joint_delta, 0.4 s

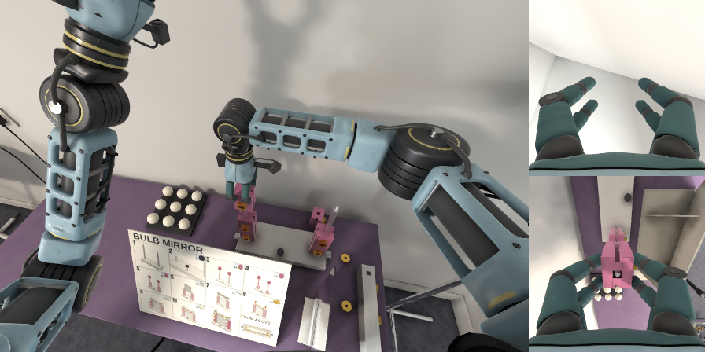R joints 80 7 -89 78 -99 87 85, 465 38 1053, -2 1 -100, -97 24 2, 34, tips 18 -24 131, 19 26 131, -19 25 131, -19 -25 130. L joints 33 21 -16 126 -71 3 13, 465 103 1554, 37 -47 80, 54 81 22, 56, tips 18 36 131, 19 -36 131, -19 -37 131, -19 36 131. Torso joints 851. Base. Head -2 52. Camera 129 -2 1544, 61 -3 -79, -4 -100 0

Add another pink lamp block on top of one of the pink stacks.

R449487462461461442485485t500519494i500467485m500468486r500530488 L500499500500500501500501t500501500i500500500m500500500r500500500 B500500500
